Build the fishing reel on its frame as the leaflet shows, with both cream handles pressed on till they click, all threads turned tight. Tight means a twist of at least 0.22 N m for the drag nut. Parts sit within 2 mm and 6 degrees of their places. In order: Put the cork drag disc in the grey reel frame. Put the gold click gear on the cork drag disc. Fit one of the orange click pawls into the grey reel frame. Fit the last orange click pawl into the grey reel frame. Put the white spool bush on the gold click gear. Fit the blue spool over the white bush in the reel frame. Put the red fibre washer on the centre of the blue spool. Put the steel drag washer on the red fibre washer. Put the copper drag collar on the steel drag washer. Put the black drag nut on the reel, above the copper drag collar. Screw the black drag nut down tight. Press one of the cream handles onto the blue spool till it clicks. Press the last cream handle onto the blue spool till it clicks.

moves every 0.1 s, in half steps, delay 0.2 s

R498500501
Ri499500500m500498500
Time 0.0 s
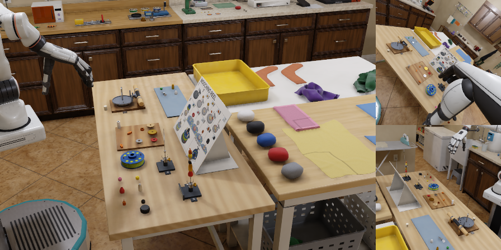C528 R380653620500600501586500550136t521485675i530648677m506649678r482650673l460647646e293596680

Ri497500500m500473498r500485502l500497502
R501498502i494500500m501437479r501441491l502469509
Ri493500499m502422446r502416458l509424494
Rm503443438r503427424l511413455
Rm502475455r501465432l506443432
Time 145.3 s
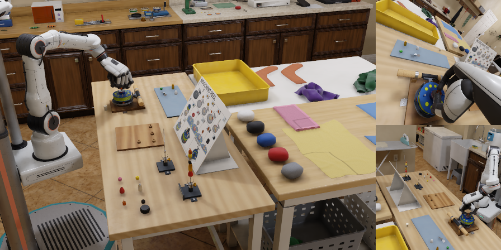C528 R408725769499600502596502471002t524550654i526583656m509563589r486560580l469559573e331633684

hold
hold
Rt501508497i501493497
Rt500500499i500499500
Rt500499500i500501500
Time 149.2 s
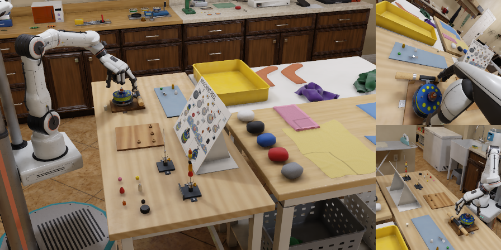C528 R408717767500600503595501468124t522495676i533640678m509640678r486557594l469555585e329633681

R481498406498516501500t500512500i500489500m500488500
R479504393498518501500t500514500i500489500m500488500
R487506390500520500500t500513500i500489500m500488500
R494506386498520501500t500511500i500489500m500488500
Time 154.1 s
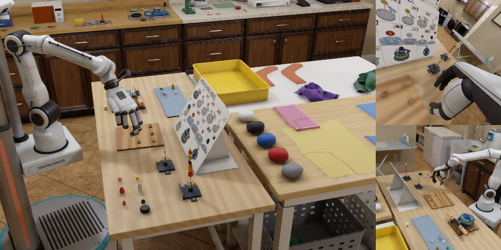C528 R434720645500600504563503423050t521530677i533602678m509602678r486557594l470555585e316633701

R520506394494502499500
R520508397
R519508400
R521508399
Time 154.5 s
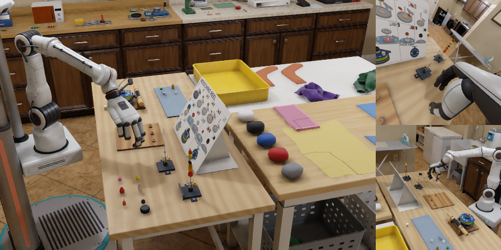C528 R438721622500600503563502422050t521530677i533602678m509602678r486557594l470555585e330633694

R521508396
R520508397
R518508398
R520508397
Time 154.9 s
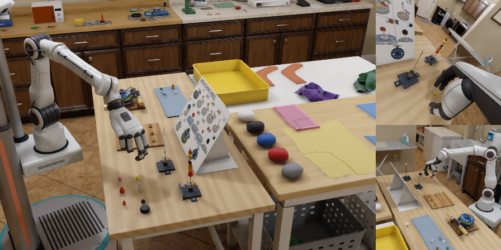C528 R443723600500600503563502422050t521530677i533602678m509602678r486557594l470555585e342635683

R521508399
R522508400
R521508401496500501500
R519510400
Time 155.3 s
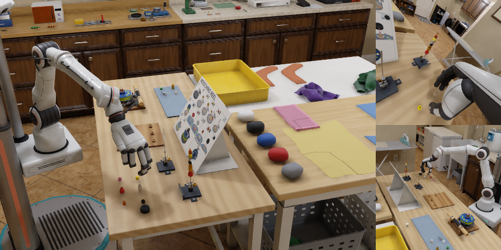C528 R448725578500600503563502422050t521530677i533602678m509602678r486557594l470555585e353642669

R519514405
R519516413
R515522431496502498500
R511524454
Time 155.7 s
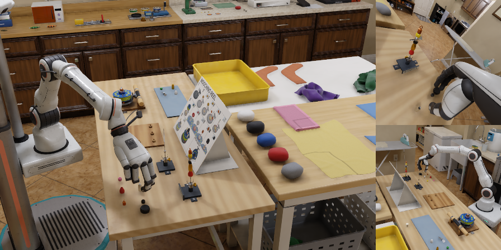C528 R452728557498600502563503422050t521530677i533602678m509602678r486557594l470555585e362653654

R506524475
R504520489
R502516496
R500510497
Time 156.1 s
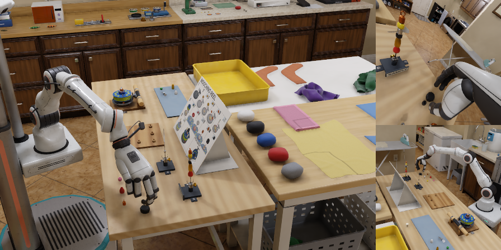C528 R454734547499600501562502422050t521530677i533602678m509602678r486557594l470555585e365658649

R500506500
hold
hold
hold
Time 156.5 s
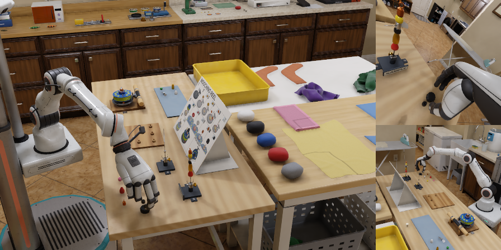C528 R454736546499600501562501422050t521530677i533602678m509602678r486557594l470555585e365659648

hold
hold
hold
R500498503
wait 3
R498516504
R498534504
R500538503
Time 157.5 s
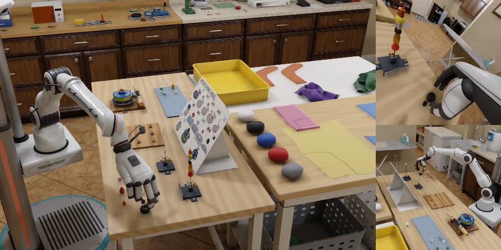C528 R454736547499600500562501422050t521530677i533602678m509602678r486557594l470555585e365659649

R501528502
R500518503
R500512503
Rt501501500
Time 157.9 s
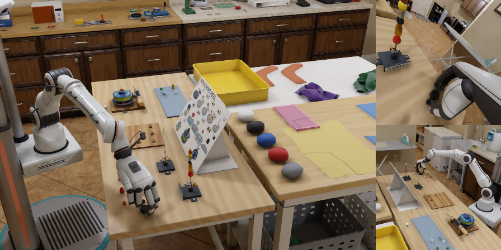C528 R454743547499600501562501422051t521530677i533602678m509602678r486557594l470555585e365660648

Rt501502500
Rt501501500i500497500m500498500
Ri500494500m500496500
R500500500m500496500
Ri500494500m500496500
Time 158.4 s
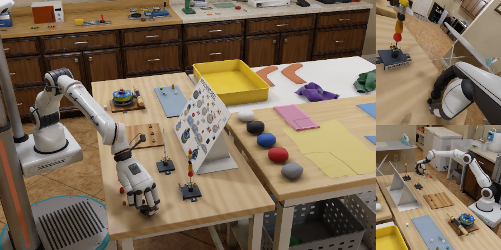C528 R454744547499600501562501422050t520530677i533600678m509601678r486557594l470555585e365660648

R500500503i500494500m500496500
Ri500494500m500496500
Ri500494500m500496500
Ri500494500m500496500
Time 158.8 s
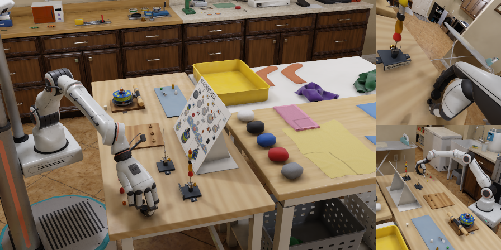C528 R454744547499600501562501422044t520529677i533593678m509595678r486557594l470555585e365660648

Ri500493499m500496500
Ri500493499m500496500
Ri500494500m500496500
Ri500496500m500496500
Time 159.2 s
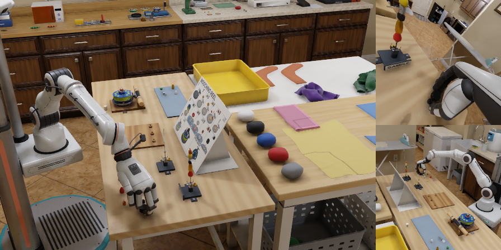C528 R454745547499600501562501422037t520530677i534586678m509590678r486557594l470555585e365660648

Ri500495500m500496500
Ri500494500m500496500
Rm500496500
Ri500494500m500496500
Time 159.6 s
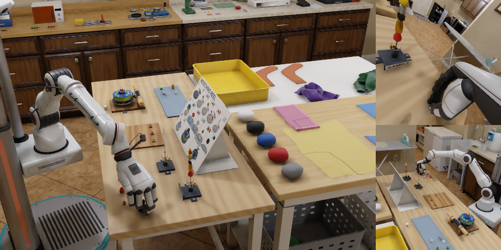C528 R454745547499600501562501422032t520530677i534580678m509586678r486557594l470555585e365660648

Rm500496500
Rm500495500
Rt501506500m501500500
Rt501512499i499496499m500499499r500500498l500501498
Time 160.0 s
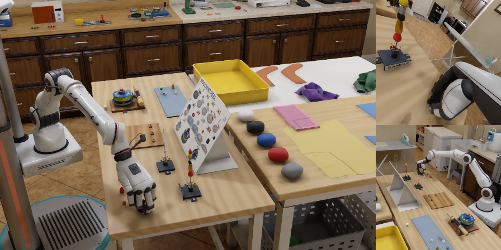C528 R454744547499600500562501422028t520529677i534575679m509581678r486557594l470555585e365660648

Rt502517498i498494498m500497498r500500496l500500496
Rt502518497i498493497m499494497r500500496l501500496
Rt503516497i498492497r500500496l501501496
Rt503518497i498490497m500491497r500500496l501501496
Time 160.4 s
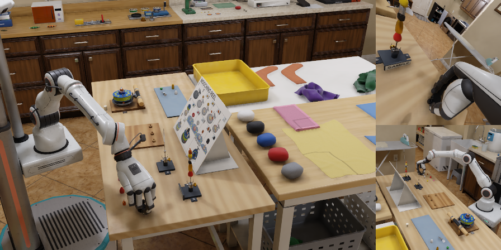C528 R454744547499600501562501422025t519531677i534575679m509582678r486557591l470556582e365660648

Ri498491497r499500496
Rr499501496l500501497
Rt504518497r500501496l500501497
Rt503514498i498494498m499494498l500500498
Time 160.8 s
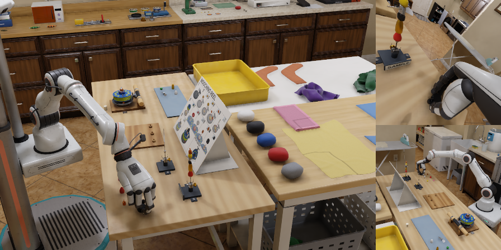C528 R454744547499600501562501422024t519531677i534573679m509581678r486557587l470556578e365660648

Rt501505499i499498499m500498499r500499501l501499501
Rt500499500i500501500m500501500r500499503l500499502
Rt500499500i500501500m500501500
Rt500499500i500502500m500502500l500500501
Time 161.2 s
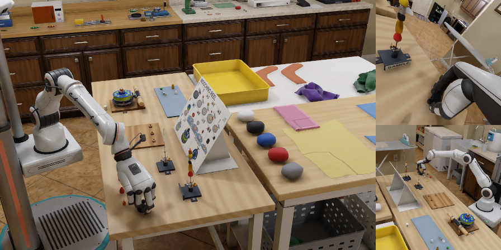C528 R454744547499600501562501422026t519531677i534574679m509581678r486557585l470557576e365660648

Rt500498500i500503500m500503500
Rt501496499i500509500m500508499r500500501l501500501
Rt502492499i500521499m500515499r500500503l501500502
Rt502488499i501530499m500517500r499501505l501499504
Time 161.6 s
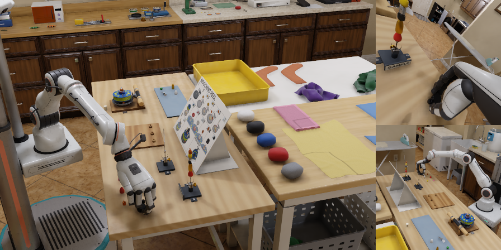C528 R454744547499600501562501422029t519529677i534575678m509584678r487556587l469556578e366660648

Rt502493500i500530497r499501505l501498504
Rt501498500i498524497r500500503l500500502
Rt500504500i499505500m500504500r500500502l500500502
Rt500506500i500494502m499503500l500500502
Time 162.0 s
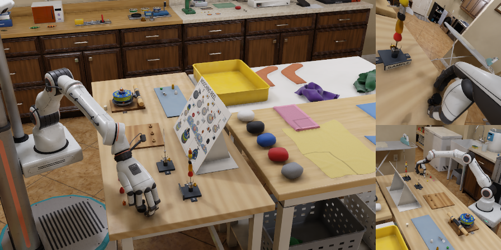C528 R454745547499600501562501422064t521518676i534607676m509600678r486557592l470555582e366660648

Rt500506500i501489503r500500501l500500502
Ri500501501
Rt500505500i500500501m500499500
Rt500504500i500498500
